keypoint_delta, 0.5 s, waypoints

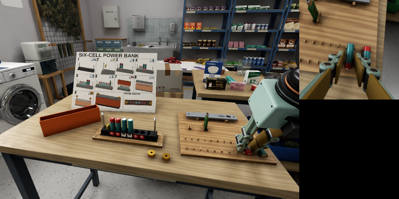R 310 321 391, 6 89 45, 99 0 -13, 29. Base. Camera 363, 0 40 92, 100 -1 0

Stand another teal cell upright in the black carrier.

R501502501526500498470500506 B499500500
